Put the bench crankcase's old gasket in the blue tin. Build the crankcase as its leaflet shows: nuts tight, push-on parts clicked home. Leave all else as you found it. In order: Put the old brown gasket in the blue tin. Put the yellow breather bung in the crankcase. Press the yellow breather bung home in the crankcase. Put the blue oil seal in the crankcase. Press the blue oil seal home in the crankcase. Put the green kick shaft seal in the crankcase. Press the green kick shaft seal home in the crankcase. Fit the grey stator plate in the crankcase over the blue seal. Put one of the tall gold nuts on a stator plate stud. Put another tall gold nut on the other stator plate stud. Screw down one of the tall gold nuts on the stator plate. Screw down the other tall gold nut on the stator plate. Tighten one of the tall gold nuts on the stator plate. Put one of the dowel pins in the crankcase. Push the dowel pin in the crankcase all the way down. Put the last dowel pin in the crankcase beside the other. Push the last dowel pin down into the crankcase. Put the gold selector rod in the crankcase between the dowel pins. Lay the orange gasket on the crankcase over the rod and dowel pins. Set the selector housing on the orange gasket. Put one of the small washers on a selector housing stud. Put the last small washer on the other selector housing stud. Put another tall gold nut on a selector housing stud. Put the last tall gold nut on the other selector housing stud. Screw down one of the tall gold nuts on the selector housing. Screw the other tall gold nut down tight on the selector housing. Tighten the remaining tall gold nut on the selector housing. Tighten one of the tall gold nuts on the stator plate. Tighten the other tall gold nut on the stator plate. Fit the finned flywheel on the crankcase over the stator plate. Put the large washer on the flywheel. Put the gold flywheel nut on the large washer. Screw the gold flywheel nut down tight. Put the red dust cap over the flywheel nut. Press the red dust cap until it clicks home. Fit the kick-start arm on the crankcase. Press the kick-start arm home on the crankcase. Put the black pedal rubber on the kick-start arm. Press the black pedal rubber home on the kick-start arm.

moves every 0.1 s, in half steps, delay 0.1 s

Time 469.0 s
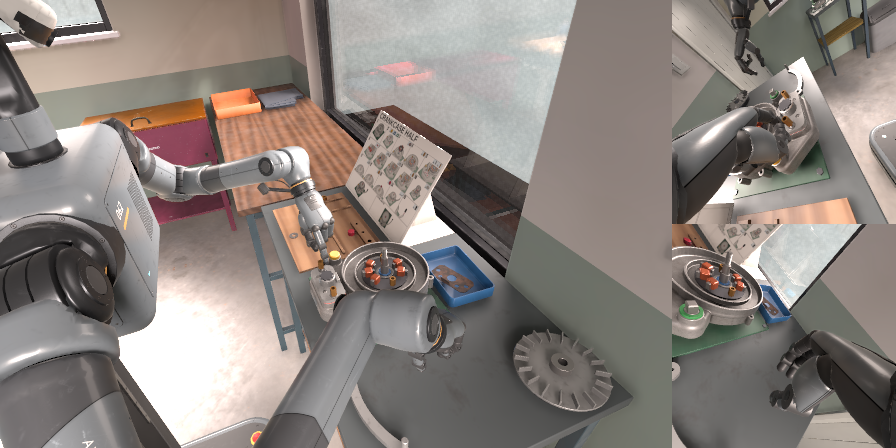C535 R532644347498600499569502572030t517524624i526570625m506570625r487540567e461597258 L478647428499600500441499581000t535422595i529391621m506460565r487463559e381616469

L450498498500500500500i500498499
L462498530
L493500549
L527502533i500504502
L545502501e544510494
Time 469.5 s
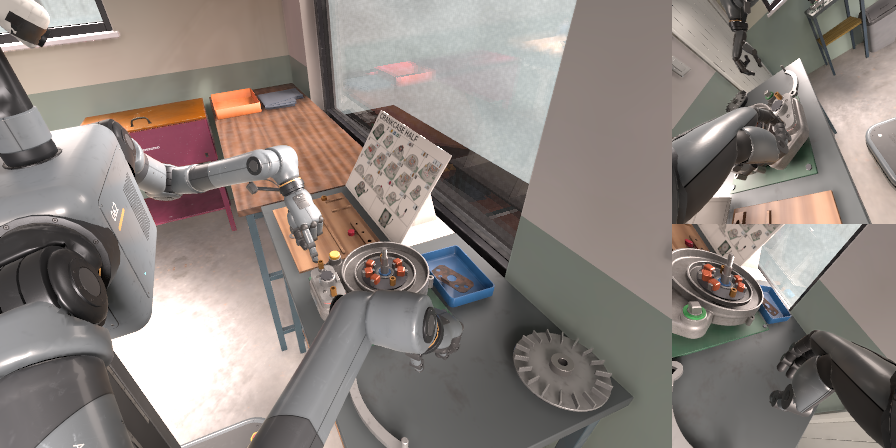C535 R531643347499600498569502572030t517524624i526570625m506570625r487540567e461597258 L474647433499600500441500581000t535422595i530389620m506460565r487463559e377614470

L531502470i500501500
L502500457
L470498474
L451500500i500499500
L465500531i500502501
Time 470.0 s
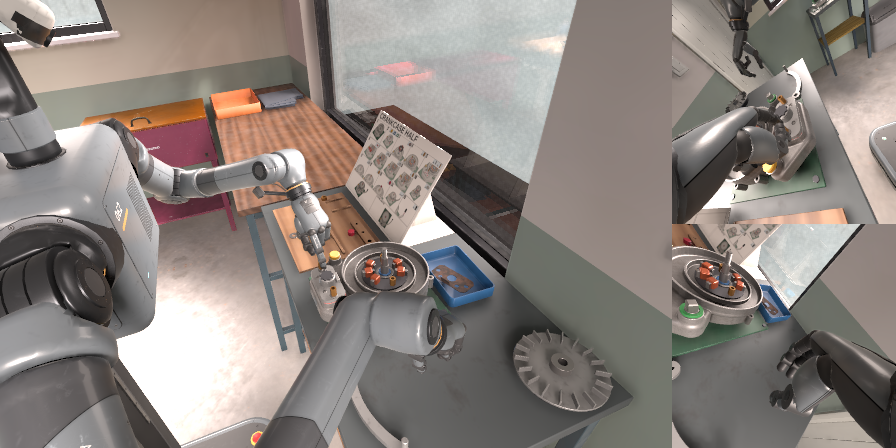C535 R532644346498600499569502572030t517524624i526570625m506570625r487540567e461597258 L473647426499600500441499581000t535422595i530385618m506460565r487463559e377616469

L493500549i499506503
L525502534
L547502504i500504502
L532502471i500501500
L502498457
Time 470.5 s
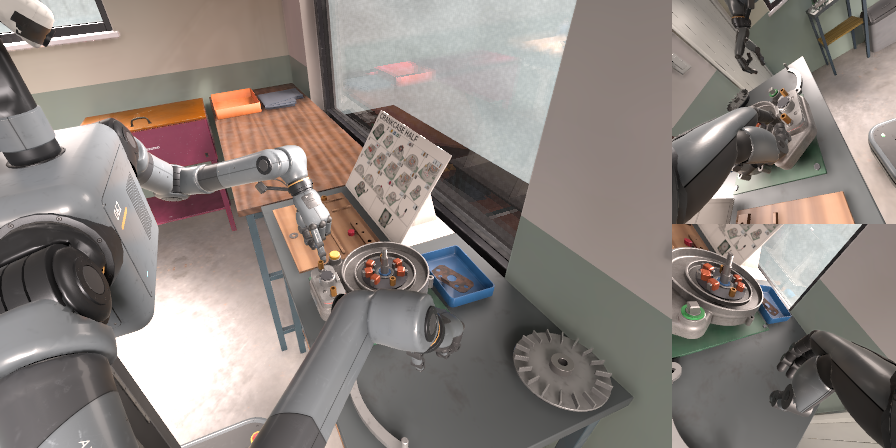C535 R532644347498600498569502572030t517524624i526570625m506570625r487540567e461597258 L478647430498600500442499581000t535422595i529391621m506460565r487463559e381616469

L469498472i500499499
L450500498
L463498532i500502501
L493500549i499505503
L527502533i500503502
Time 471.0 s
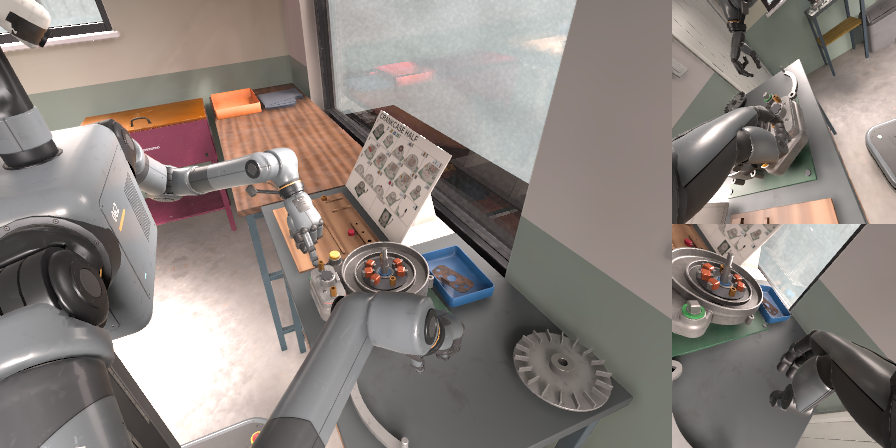C535 R531643346499600499569502572030t517524624i526570625m506570625r487540567e461597258 L471647431499600500441500581000t535422595i530388620m506460565r487463559e375614470

L546502502i500502501
L531500470
L501500455
L470498474
L451500500
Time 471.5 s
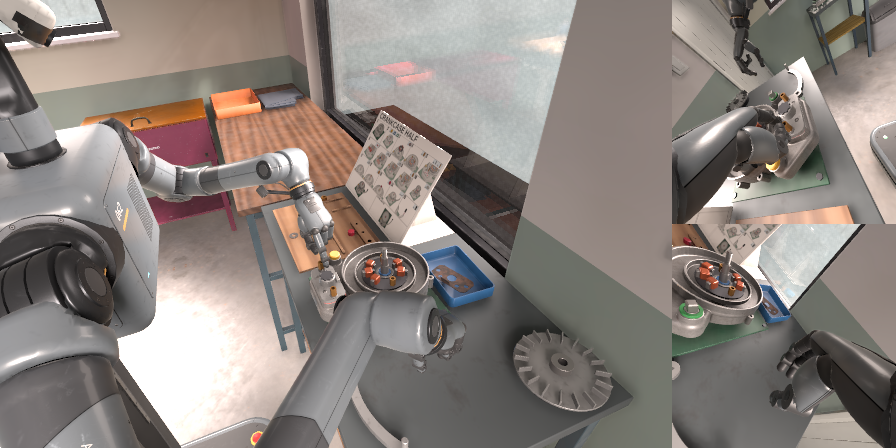C535 R532644346498600499569502572030t517524624i526570625m506570625r487540567e461597258 L476647426499600500441499581000t535422595i530386619m506460565r487463559e380616469

L465500531
L493502549
L527502533i500504501
L545502501
L529500471i500499500e533514489
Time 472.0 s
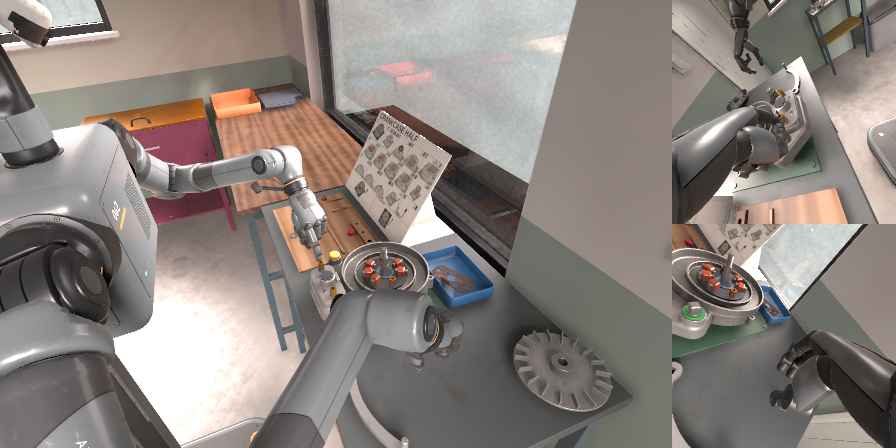C535 R532644347499600498569502572030t517524624i526570625m506570625r487540567e461597258 L476647432499600500441500581000t535422595i529391621m506460565r487463559e380614470

L502498457i500499500
L472498473
L452502499
L465502531
L493500549i499505502
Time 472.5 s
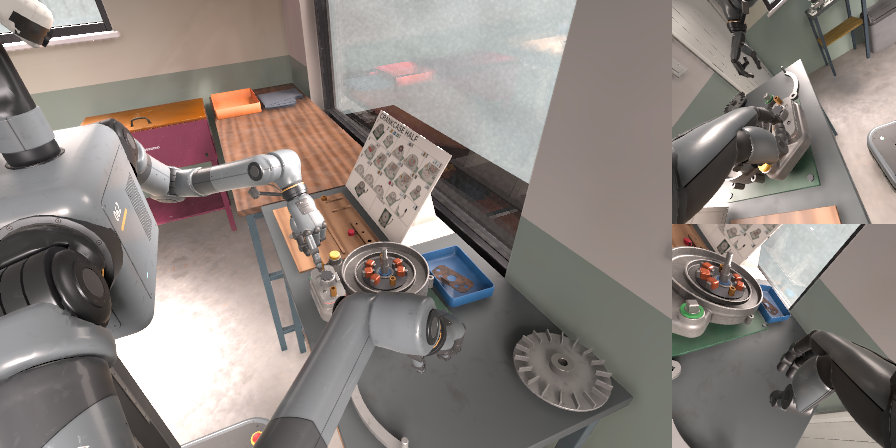C535 R531643346499600499569502572030t517524624i526570625m506570625r487540567e461596258 L472647428499600500442500581000t535422595i530386619m506460565r487463559e375615469

L525500534i499505502
L545502505
L530502472i500501500
L502500457
L471498471i500499500
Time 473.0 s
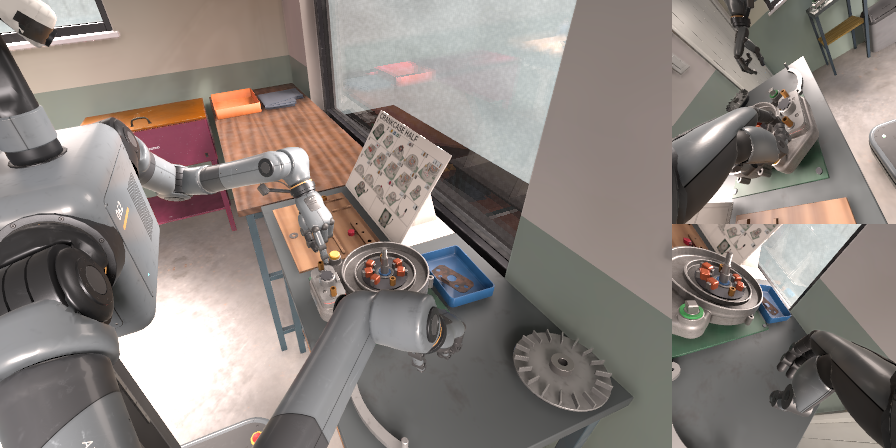C535 R532644347498600499569502572030t517524624i526570625m506570625r487540567e461597258 L478647428499600500441499581000t535422595i529392621m506460565r487463559e381616469

L451500497
L462500530i500503501
L490500548i499506502
L525502534i499505502
L548502506i500504502
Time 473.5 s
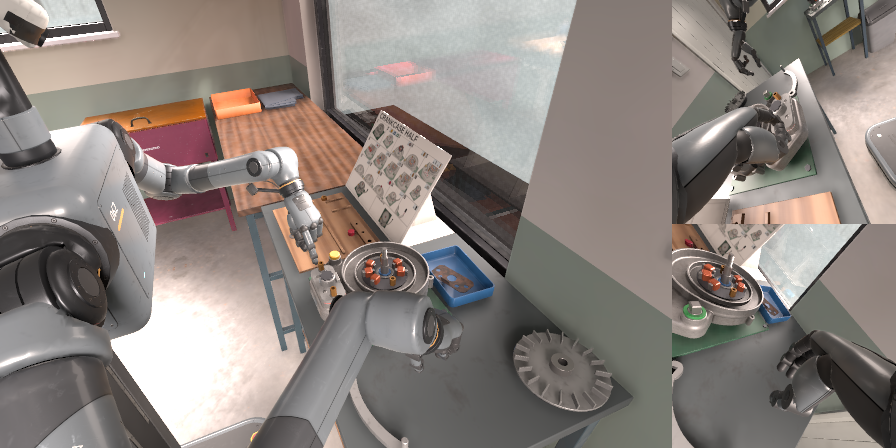C535 R531643347499600499569502572030t517524624i526570625m506570625r487540567e461596258 L473647432499600500442500581000t535422595i530390620m506460565r487463559e377614470

L532502471i500501501
L501500455
L469498472i500499499
L451498500
L463500532i500502501
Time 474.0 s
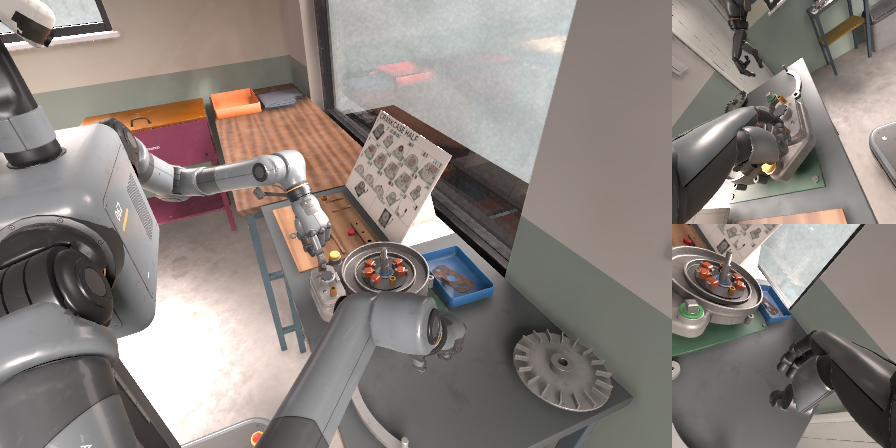C535 R532644346498600499569502572030t517524624i526570625m506570625r487540567e461596258 L473647426499600500441499581000t535422595i530385618m506460565r487463559e377615470

L493502549
L527502533i500504502
L546500502
L529500471i500501500
L501500455e510516487
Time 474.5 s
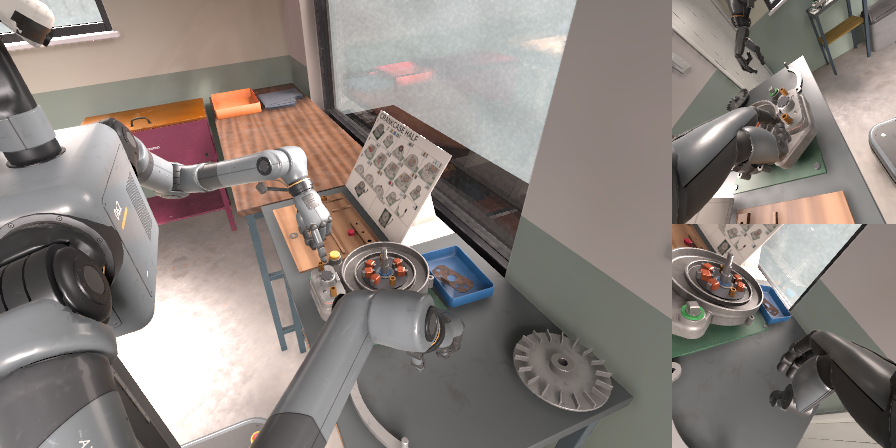C535 R532644347498600498569502572030t517524624i526570625m506570625r487540567e461596258 L478648430498600500441499581000t535422595i529391621m506460565r487463559e381614470

L470498474
L451500497
L464500506
L485502507
Li500502501
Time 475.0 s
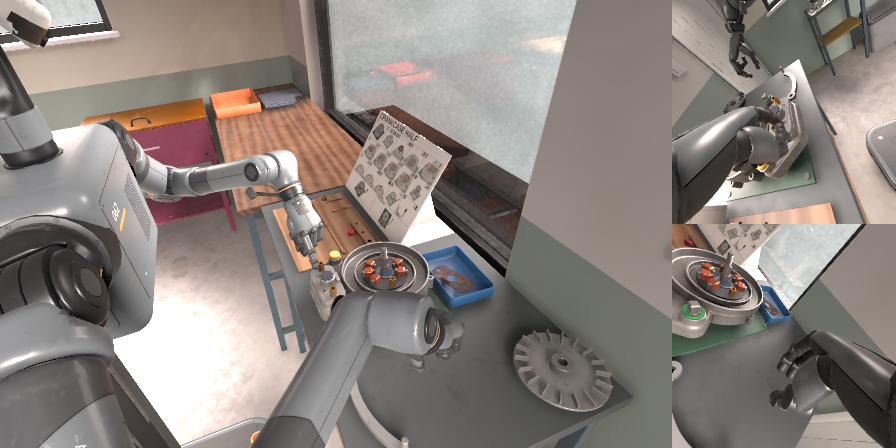C535 R531643347499600499569502572030t517524624i526570625m506570625r487540567e461597258 L471648427499600500441500581000t535422595i530389620m506460565r487463559e375615469

hold
hold
hold
L497498502
hold
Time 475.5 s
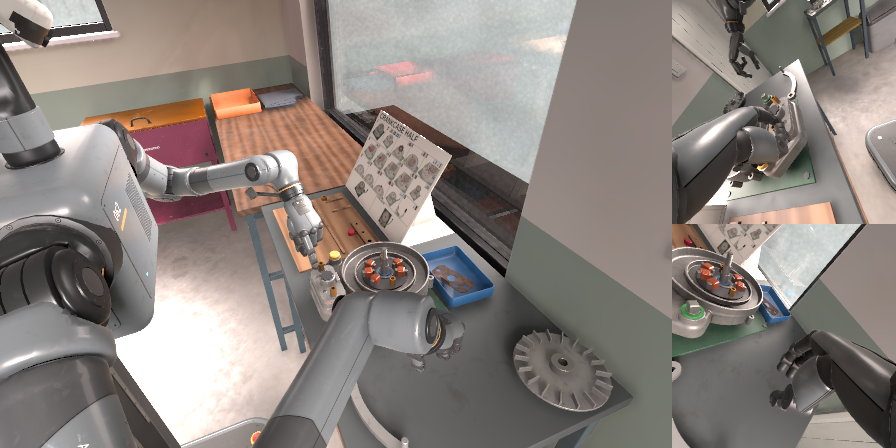C535 R531643347499600499569502572030t517524624i526570625m506570625r487540567e461597258 L471648427499600500441499581000t535422595i529390621m506460565r487463559e375615469

hold
hold
L504500521
L509500541
L527500528
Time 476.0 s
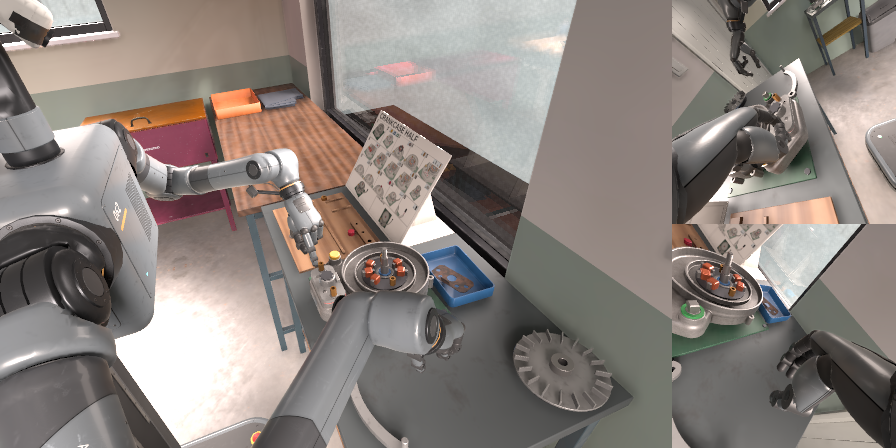C535 R531643346499600499569502572030t517524624i526570625m506570625r487540567e461597258 L472648431499600500441499581000t535422595i529390621m506460565r487463559e375614470

L541502498
L529502471
L503500456
L472498470
L452500494i500497499
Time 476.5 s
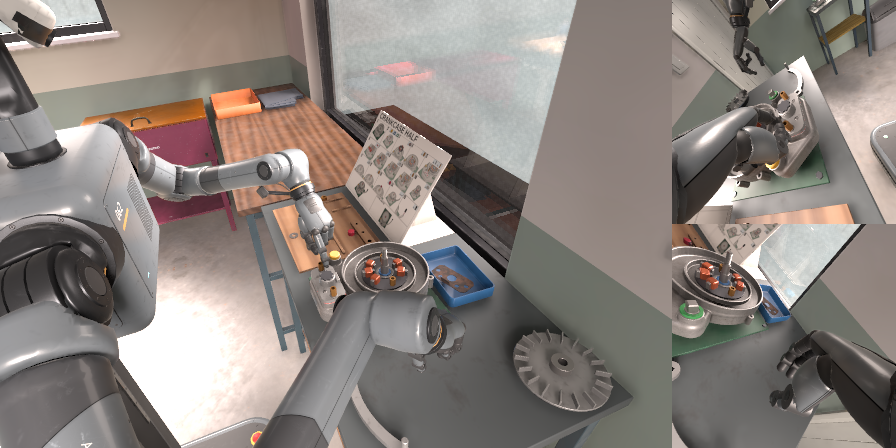C535 R532644347498600498569502572030t517524624i526570625m506570625r487540567e461597258 L477648427499600500440499580000t535422595i530388620m506460565r487463559e380615469

L457500522
L485500544i499506502
L522502536i499511505
R504502507 L546508514i499513505
L534512479i499510504
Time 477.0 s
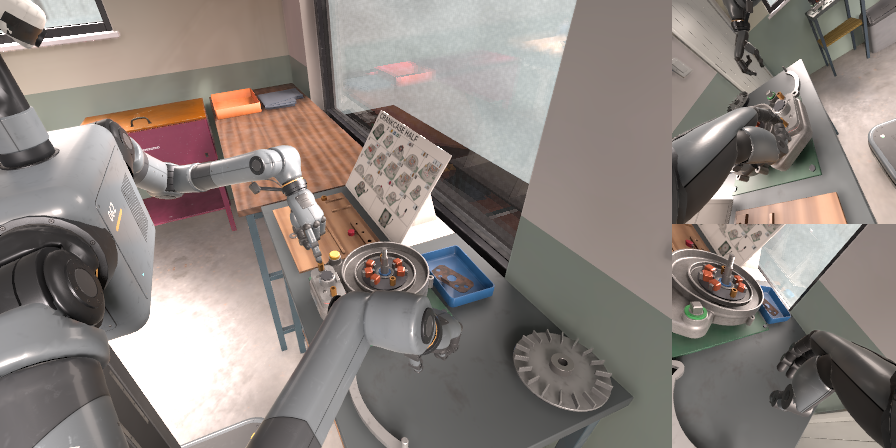C535 R531643347499600499569502572030t517524624i526570625m506570625r487540567e461597258 L476646431500600498442502581000t535422595i530386619m506460565r487463559e379614471

L505512459
R500500496 L475500471i500501501
L449500494i500497499
L452502513i500496499
L469500522i500497499
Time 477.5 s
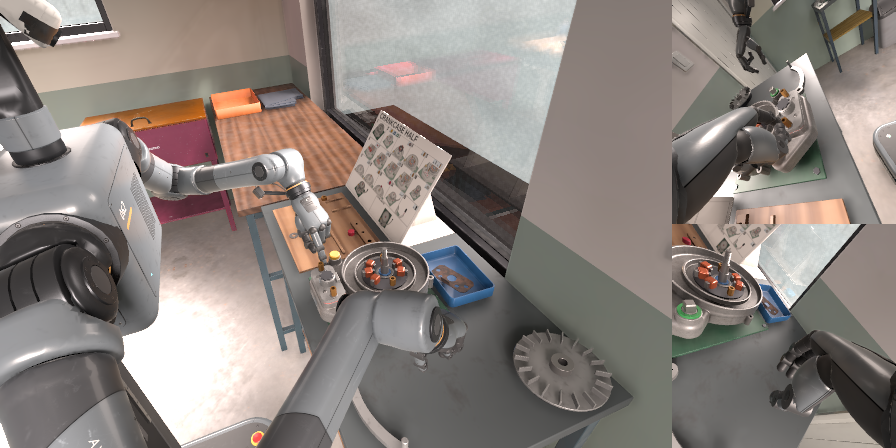C535 R533644348498600498569503572030t517524624i526570625m506570625r487540567e461597258 L475648431500600500437500578000t535422595i530389620m506460565r487463559e375614470

L499496510
L535496495
L533502473
L508504460
L473502472e480508491
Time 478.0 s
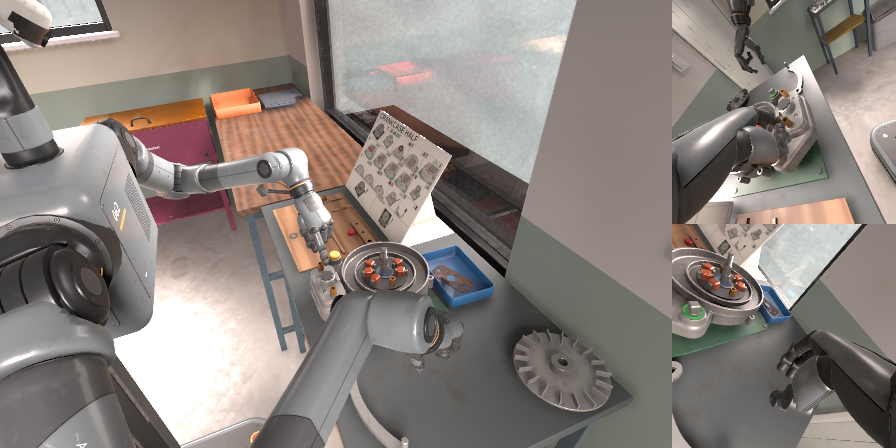C535 R532644347498600498569502572030t517524624i526570625m506570625r487540567e461597258 L478648428499600500441499581000t535422595i529392621m506460565r487463559e381615470

L450498495
L456498520i500501500
L482500544i500504502
L521504539i499508504
L548504517i499511505
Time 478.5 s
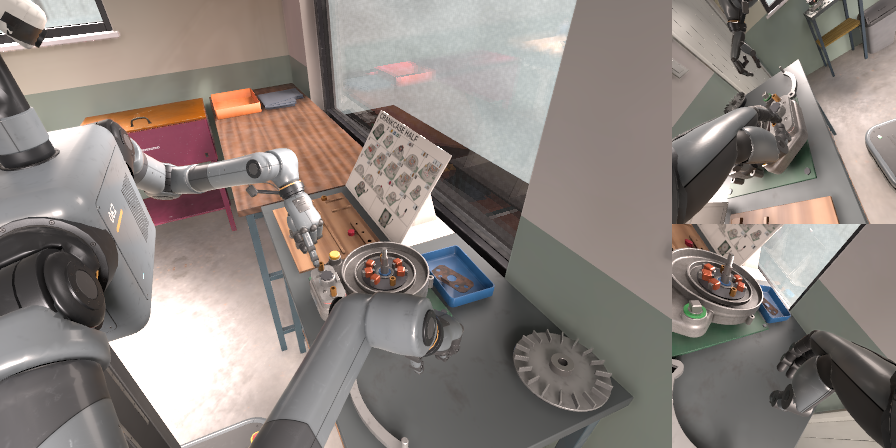C535 R530643346499600499569501572030t517524624i526570625m506570625r487540567e461597258 L472647430499600499444501583000t535422595i531380616m506460565r487463559e377614471

L544508492i499512505
L513514464
L475508471i499509503
L450498491
L453498500
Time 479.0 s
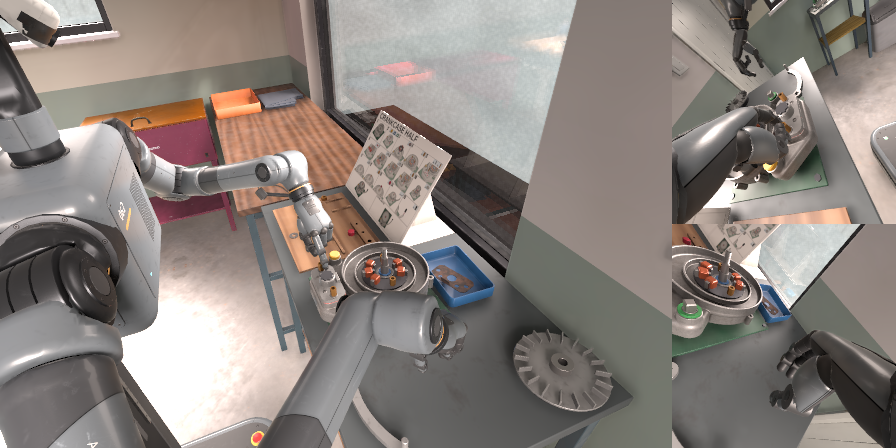C535 R532644346498600499569502572030t517524624i526570625m506570625r487540567e461597258 L475648426499600499441500581000t535422595i530386619m506460565r487463559e378615470

hold
L495502508i499506502
Li500497499
Li501495499
Li501494498
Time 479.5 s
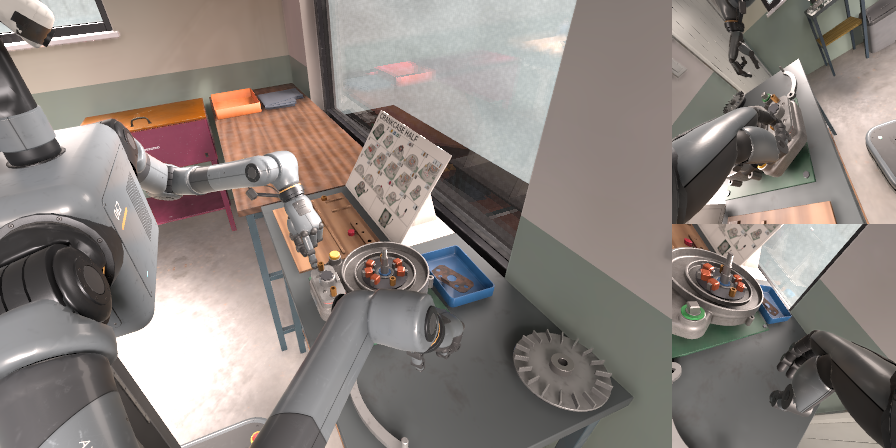C535 R532644347498600498569502572030t517524624i526570625m506570625r487540567e461597258 L472648427499600500441499581000t535422595i529393622m506460565r487463559e375614470

L496498498
hold
L503500501
hold
hold
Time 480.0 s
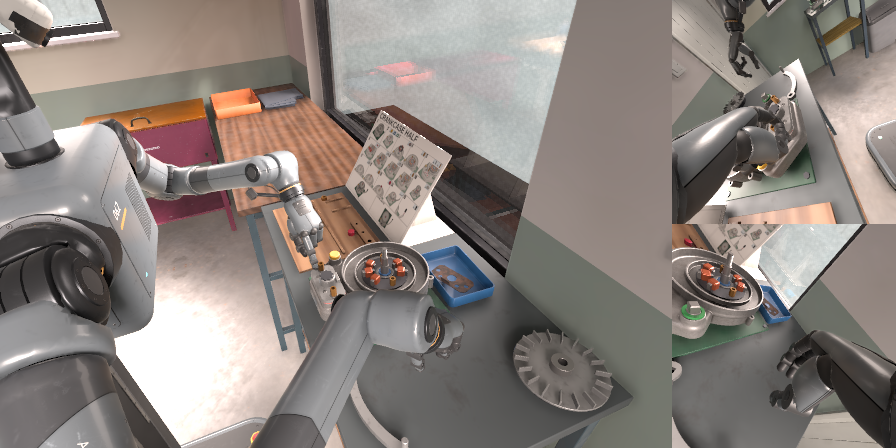C535 R532644347498600499569502572030t517524624i526570625m506570625r487540567e461597258 L472648427499600500441499581000t535422595i530390620m506460565r487463559e375614470

L499500498
L496496498
L493488497
L497478499
L506472506
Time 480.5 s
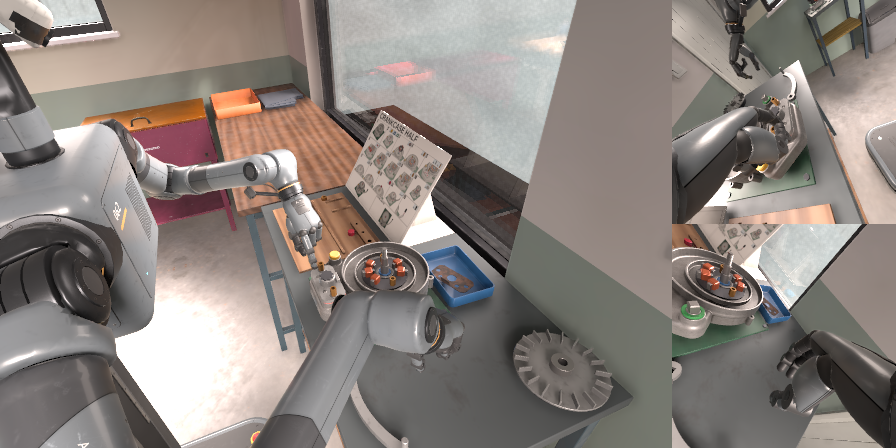C535 R531644347498600499569502572030t517524624i526570625m506570625r487540567e461597258 L471646426499600500441500581000t535422595i530390620m506460565r487463559e375614471

L517476513
L527488521
R500500500 L530496522
L522500517
L515500512
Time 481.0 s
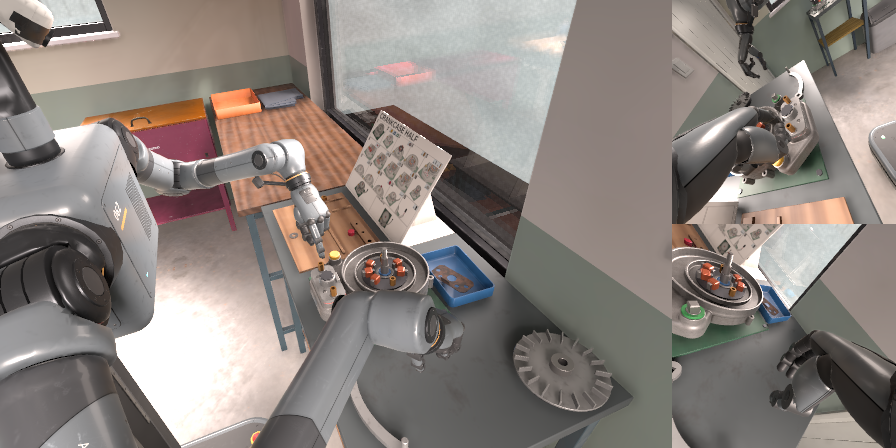C535 R532644347498600499569502572030t517524624i526570625m506570625r487540567e461597258 L477642431499600500441499581000t535422595i530390620m506460565r487463559e381612472

L510500508
L505500504
hold
hold
hold
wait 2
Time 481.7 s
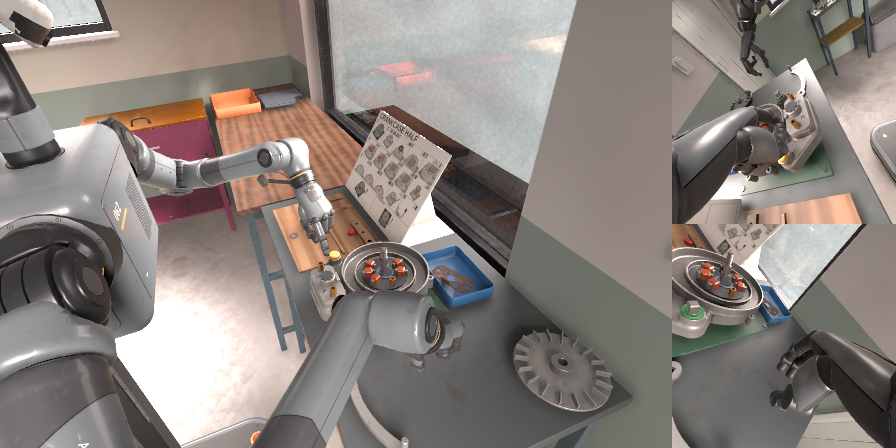C535 R531644347498600499569502572030t517524624i526570625m506570625r487540567e461597258 L478642432499600500441499581000t535422595i530390620m506460565r487463559e382612472

L499500503
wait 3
Lt500502502
Lt499516516i500501501m500499501
Lt494543529i500503503m500498505r500499502
Lt489569528i500504503m500499506r500499504
